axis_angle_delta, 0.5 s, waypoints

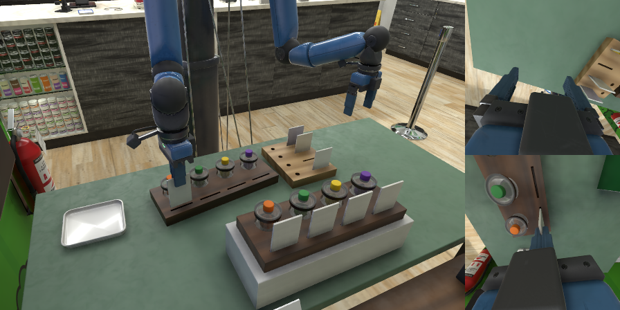R 435 -366 981, 0 0 -100, 100 -6 0, 3. L 455 296 1012, 0 0 -100, 0 -100 0, 94. Base. Camera 1001 -597 1466, -68 47 -56, 56 83 1

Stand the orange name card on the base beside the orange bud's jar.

right position: -0.2 0.1 -2.0; rotation: 0.03 0.01 -1.00 0.4; gripper: 0.0
left position: 0.0 0.0 0.0
base: 0.0 -0.1 0.0
